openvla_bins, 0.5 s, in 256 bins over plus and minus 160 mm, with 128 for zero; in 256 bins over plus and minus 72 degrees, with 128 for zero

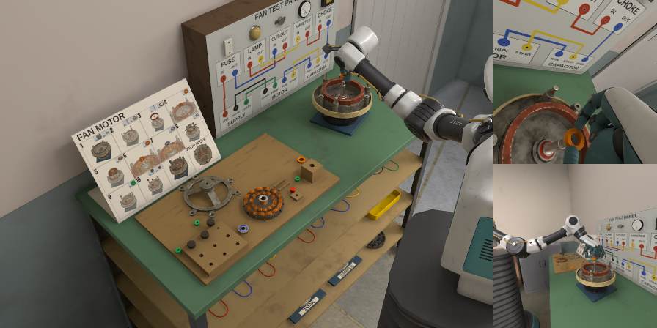R 335 -292 1692, 5 73 68, -6 -68 74, 12, tips 18 28 107, 18 64 108, 6 45 63, -10 43 56, -22 42 51. Base. Camera 1098, -4 -74 -67

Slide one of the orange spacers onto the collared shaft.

128 135 135 129 128 128 0 128 128 128 128 128 128 128 128 128 128 128 128 128 128 128 128 128 128
